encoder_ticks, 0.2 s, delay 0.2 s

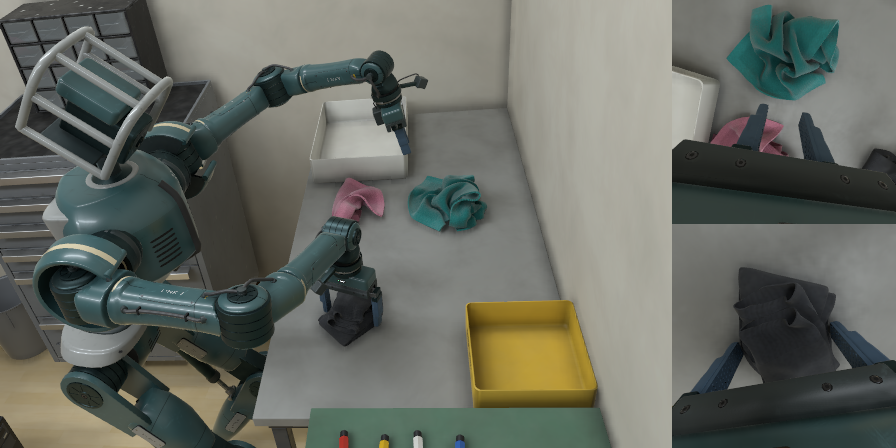R joints 90 12 -99 84 -89 82 1, 464 1 818, -1 -2 -100, -95 32 0, 110. L joints 106 57 -91 78 -91 92 -150, 557 398 999, 24 4 -97, 16 -99 0, 40. Torso joints 301. Base. Camera 703 -967 1769, -20 79 -58, 98 16 -12
3068,2180,925,3006,1030,2985,2059,110,3253,2694,1011,2931,1010,3091,339,40,301,0,0,2048

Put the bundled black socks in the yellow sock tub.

3065,2181,923,3004,1028,2982,2057,70,3253,2694,1011,2931,1010,3091,339,40,301,0,0,2048
